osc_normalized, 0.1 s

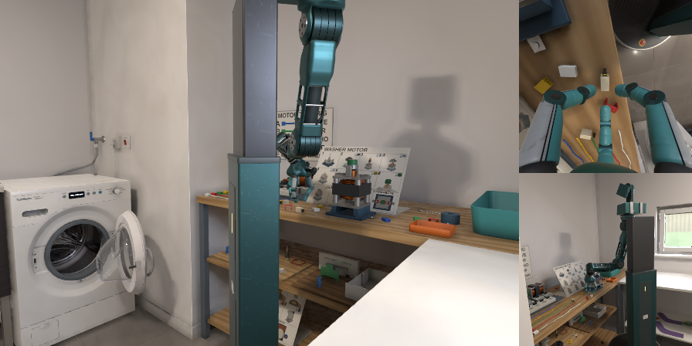R 142 359 58, 0 0 -100, -99 14 0, 34, tips 0 -25 153, 22 13 152, -22 12 152. Base. Camera -283 -900 296, 20 97 -10, 98 -20 0

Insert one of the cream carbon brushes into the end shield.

[0.006, -0.001, -0.056, 0.000, 0.000, 0.000, 0.54, 0.000, 0.000, 0.000, 0.000, 0.000, 0.000, 0.000, 0.000, 0.000, 0.000, 0.000, 0.000]
